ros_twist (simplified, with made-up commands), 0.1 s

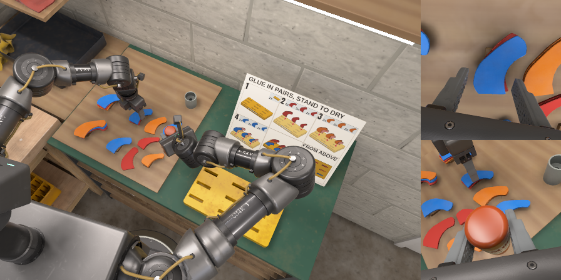R 514 -84 158, 50 58 -65, 76 -65 0, 39. L 615 108 55, 0 0 -100, -39 -92 0, 59. Base. Camera 75 -356 1116, 43 12 -90, 29 -96 1

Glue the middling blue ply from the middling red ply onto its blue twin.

right_twist: {linear: {x: 0.000, y: 0.000, z: 0.000}, angular: {x: 0.00, y: 0.00, z: 0.00}}
right_gripper: {position: 0.029}
left_twist: {linear: {x: -0.003, y: 0.002, z: -0.047}, angular: {x: 0.00, y: 0.00, z: 0.00}}
left_gripper: {position: 0.059}
cmd_vel: {linear: {x: 0.000, y: 0.000}, angular: {z: 0.00}}
